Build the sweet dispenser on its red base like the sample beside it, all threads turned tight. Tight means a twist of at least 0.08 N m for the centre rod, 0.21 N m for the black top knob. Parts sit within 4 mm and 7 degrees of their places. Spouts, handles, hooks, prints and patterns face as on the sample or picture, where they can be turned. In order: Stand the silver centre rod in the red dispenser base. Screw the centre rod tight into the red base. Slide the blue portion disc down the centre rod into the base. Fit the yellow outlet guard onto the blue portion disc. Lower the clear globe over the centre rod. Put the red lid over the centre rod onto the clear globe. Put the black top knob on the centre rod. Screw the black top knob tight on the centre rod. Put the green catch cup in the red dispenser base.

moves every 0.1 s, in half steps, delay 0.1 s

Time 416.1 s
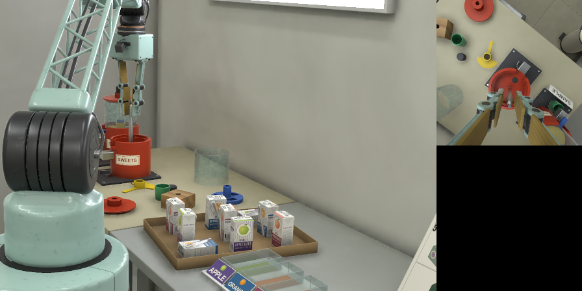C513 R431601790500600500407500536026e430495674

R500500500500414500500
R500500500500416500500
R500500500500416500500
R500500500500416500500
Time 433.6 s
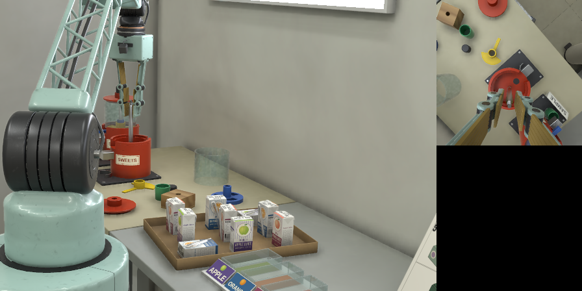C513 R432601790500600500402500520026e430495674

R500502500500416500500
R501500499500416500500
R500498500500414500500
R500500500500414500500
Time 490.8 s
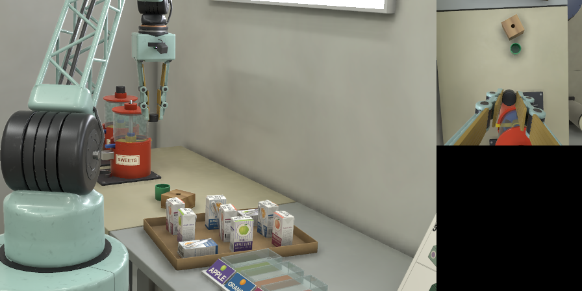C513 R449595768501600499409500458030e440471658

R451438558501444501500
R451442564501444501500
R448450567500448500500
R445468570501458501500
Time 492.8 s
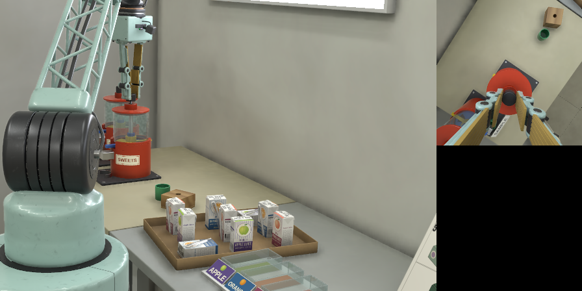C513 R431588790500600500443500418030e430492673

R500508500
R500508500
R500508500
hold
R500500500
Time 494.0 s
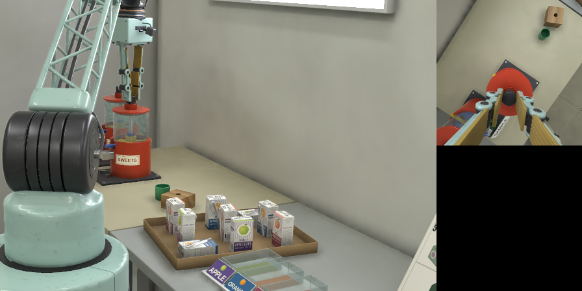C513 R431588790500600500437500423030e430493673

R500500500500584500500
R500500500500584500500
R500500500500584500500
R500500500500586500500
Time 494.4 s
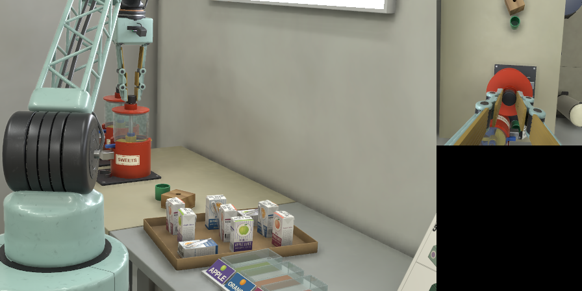C513 R431588790500600500404500473030e430493673

R500500500500586500500
R500500500500586500500
R500500500500586500500
R500500500500586500500
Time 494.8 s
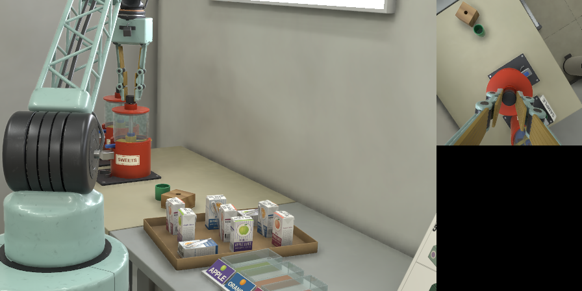C513 R431588790500600500406500534030e430492673

R500500500500586500500
R500500500500584500500
R500500500500586500500
R500500500500586500500
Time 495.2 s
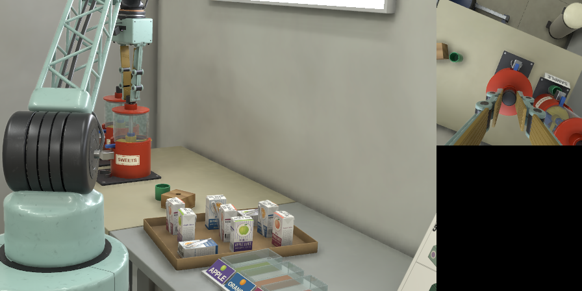C513 R431588790500600500443500582030e430492673

R501500499500586500500
R501500499500586500500
R500500500500586500500
R500502500499586499500
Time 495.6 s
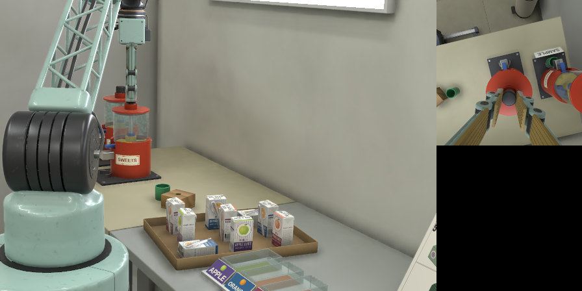C513 R431588790500600500501500600030e430492672

R500502500499586499500
R501502499500586500500
R501502499500586500500
R501502499500586500500
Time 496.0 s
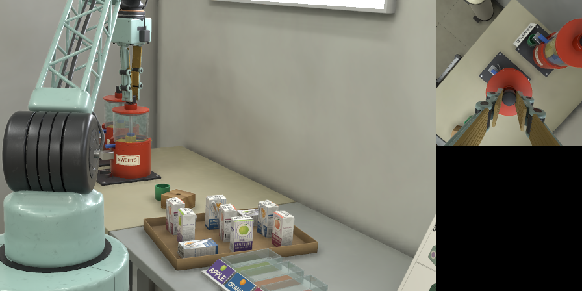C513 R431589790500600500559500581030e430492672

R500502500499586499500
R500502500500586500500
R500502500500580500500
R501502499500550500500
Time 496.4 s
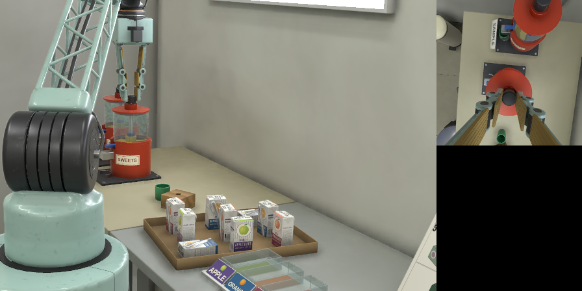C513 R431589790500600500595500533030e430492673

R501500499500520500500
hold
hold
R500500500
hold
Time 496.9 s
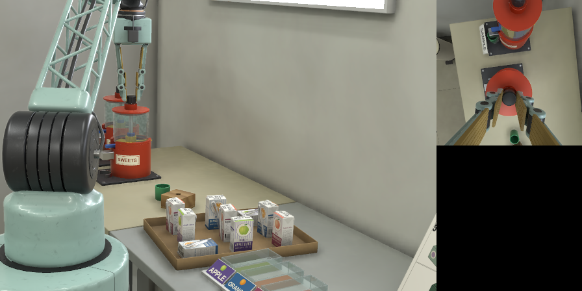C513 R431589790500600500597500524030e430492672

hold
hold
R500500500500500500514
hold
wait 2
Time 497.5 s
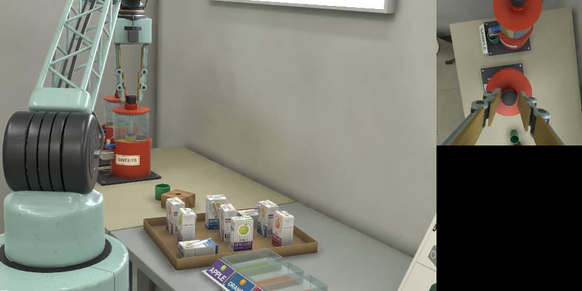C513 R431589790500600500597500524044e430492672

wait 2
R500500500500498500500
R500500500500474500500
R500500500500442500500
R499500499500420500500
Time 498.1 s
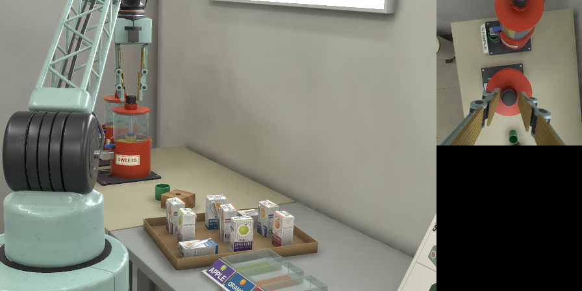C513 R431589790500600500593500535044e430492672

R500500500500416500500
R500500500500416500500
R500500500499416499500
R500500500499416499500
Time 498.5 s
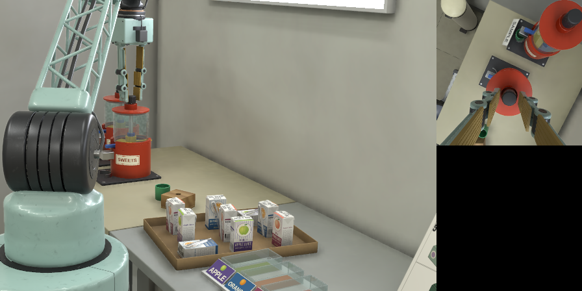C513 R431589790500600500557500582044e430492673

R500500500500416500500
R501500499500416500500
R501500499500416500500
R499500501500416500500
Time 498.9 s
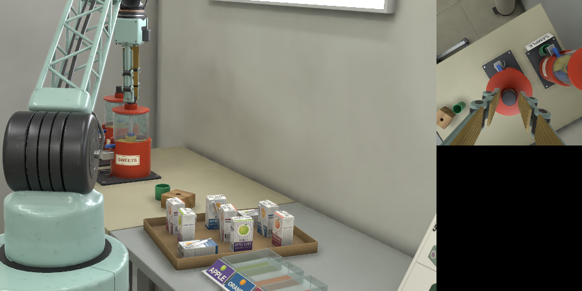C513 R431588790500600500500500600044e430492672

R500500500500416500500
R500500500500416500500
R500500500500416500500
R500500500500416500500
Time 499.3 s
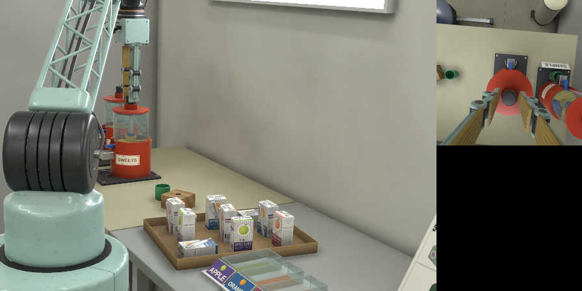C513 R431588790500600500443500582044e430492672

R500500500500416500500
R500500500500416500500
R500500500500416500500
R500500500500416500500
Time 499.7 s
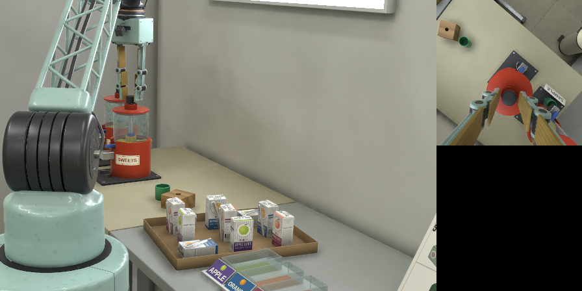C513 R431589790500600500406500534044e430492672

R500498500500416500500
R500502500500416500500
R500502500500416500500
R500500500500416500500
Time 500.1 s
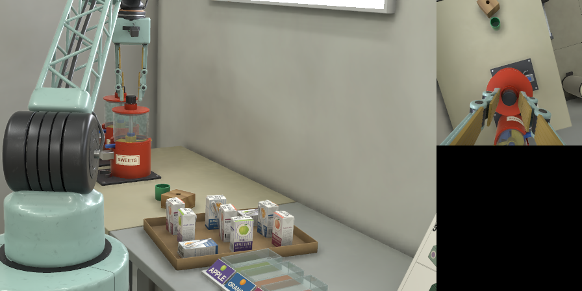C513 R431589790500600500403500475044e431492672

R500500500500418500500
R500500500500418500500
R500500500500416500500
R500500500500416500500
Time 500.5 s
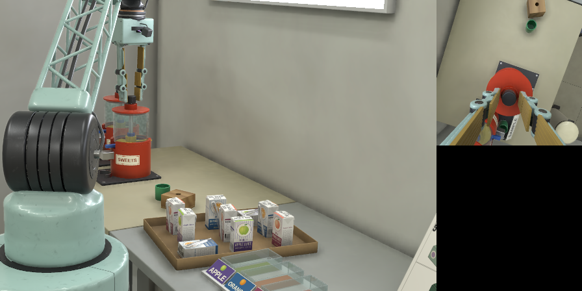C513 R431589790500600500435500424044e431492673

R500500500500416500500
R500500500500416500500
R500500500500418500500
R500500500501416499500
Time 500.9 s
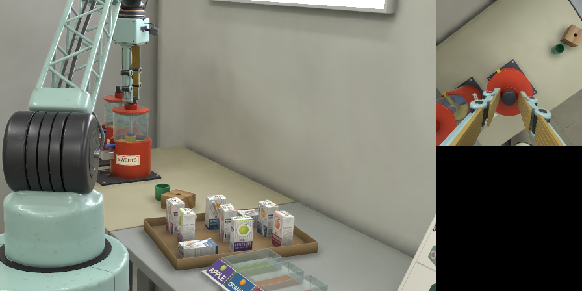C513 R431589790500600500490500401044e431493673

R500500500501416499500
R499500499500416500500
R500500500500416500500
R500500500500416500500
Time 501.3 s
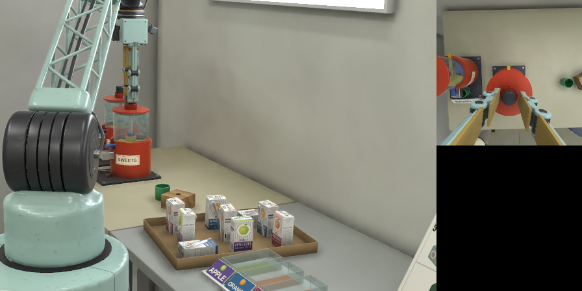C513 R431589790500600500548500412044e430492673

R500498500500416500500
R500500500500432500500
R500500500500464500500
hold
